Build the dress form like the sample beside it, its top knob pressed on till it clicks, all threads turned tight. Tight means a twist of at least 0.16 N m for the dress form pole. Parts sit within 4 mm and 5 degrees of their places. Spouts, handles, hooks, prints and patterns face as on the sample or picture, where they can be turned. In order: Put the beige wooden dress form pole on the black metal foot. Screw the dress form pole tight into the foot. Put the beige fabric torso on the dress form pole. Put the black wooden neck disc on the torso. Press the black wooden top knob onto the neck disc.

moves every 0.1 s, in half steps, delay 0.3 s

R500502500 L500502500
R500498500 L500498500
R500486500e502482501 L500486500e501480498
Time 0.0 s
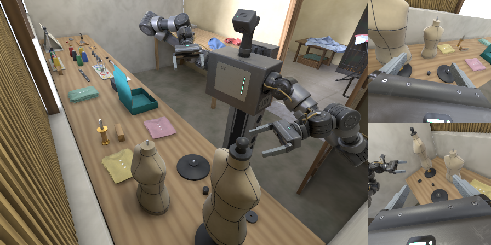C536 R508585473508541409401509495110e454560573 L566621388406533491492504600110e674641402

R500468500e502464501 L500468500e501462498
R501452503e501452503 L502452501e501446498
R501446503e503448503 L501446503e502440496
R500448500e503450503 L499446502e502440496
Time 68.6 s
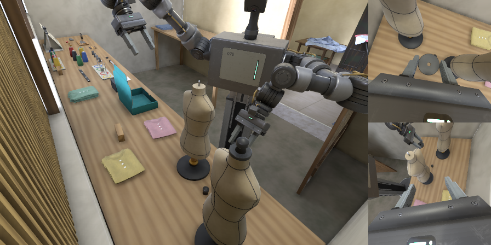C536 R467558440551578464443500418074e462521530 L550625396452581467443500582052e638564396

L464402552503518499500e481428533
L460404550500518500500e476438533
L457406551499518502500e473442536
L451412555500520500500
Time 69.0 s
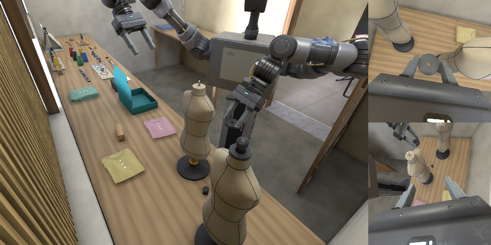C536 R467558441551578464443500418074e462521530 L543605406449582474454500589052e635545404

L445420559500520500500
L434436560500518500500
L424452558500516500500
L422470553500516500500
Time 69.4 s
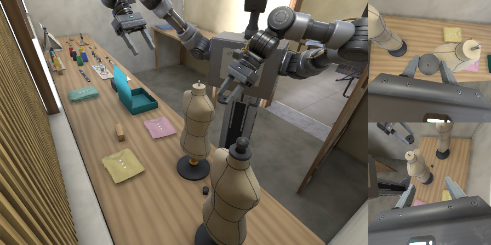C536 R467558440551578464443500418074e462521530 L535587417446582480466500594052e628534411

L430484543499514502500
L450494533499510502500
L470500519
L488502508
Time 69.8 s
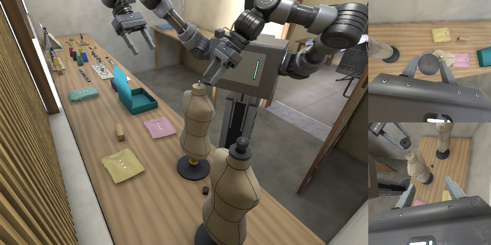C536 R467558441551578464443500418074e462521530 L520578428445582487477500597052e615529417

L497502503502502501500
hold
L501502498500500500500
hold
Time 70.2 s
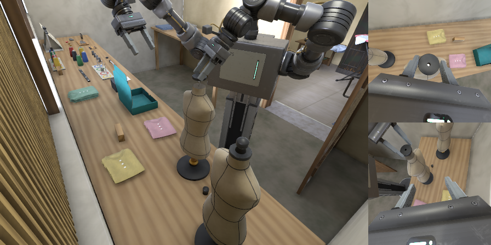C536 R467558440551578464443500418074e462521530 L514577431444582488480500598052e611529419

L502504501
L504506502
L504510502
L503512499
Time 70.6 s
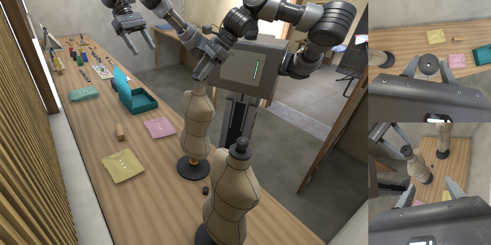C536 R467558440551578464443500418074e462521530 L514577431444582489480500598052e611529419

L503514499
L502514501
L502514501
L500514500
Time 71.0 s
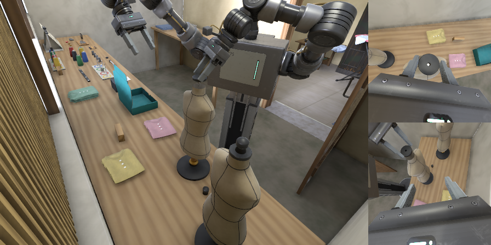C536 R467558440551578464443500418074e462521530 L515579432444582489480500598052e611530418

L500514500
L500514500
L500514500
L500512500
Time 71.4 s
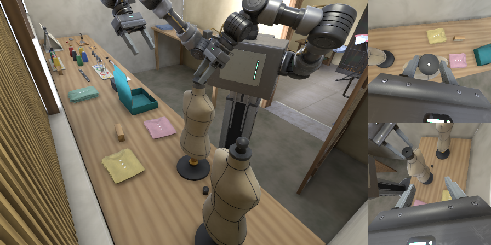C536 R467558440551578464443500418074e462521530 L515581431444582489480500598052e611532417

L502512501
L502514501
L500514500
L500512500
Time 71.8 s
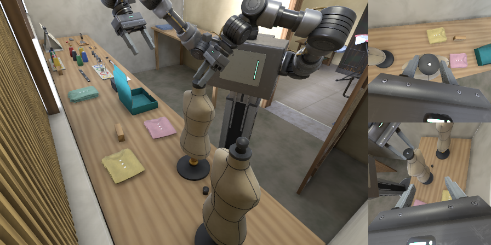C536 R467558440551578464443500418074e462521530 L515583431444582489480500598052e610533416

L500508500
hold
L500502500
hold
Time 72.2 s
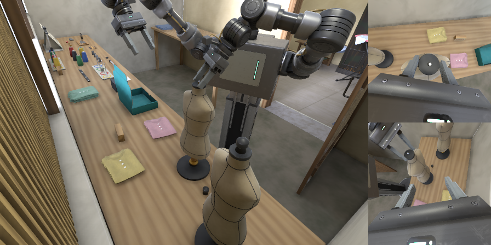C536 R467558440551578464443500418074e462521530 L515585431443582489480500598052e610534416

hold
hold
hold
hold
